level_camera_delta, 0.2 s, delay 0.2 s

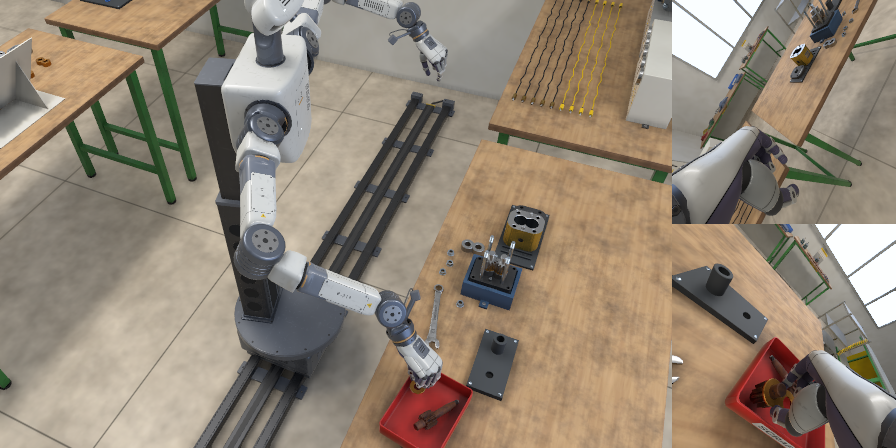R 167 1307 709, -8 99 -15, 83 -2 -55, 11, tips 15 27 124, 16 63 126, 7 44 68, -10 40 61, -21 40 55. L 303 1154 1790, 17 98 12, -66 2 75, 19, tips 15 -23 124, 15 -71 125, 7 -44 74, -10 -41 66, -21 -40 59. Base. Camera 1372, -2 73 69, 100 3 0

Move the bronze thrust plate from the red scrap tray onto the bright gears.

R500490500498500501489t501509497i501491497m500500495r500501497l500501497 L500500500t500500500i500500500m500500500l499500500 B500500500
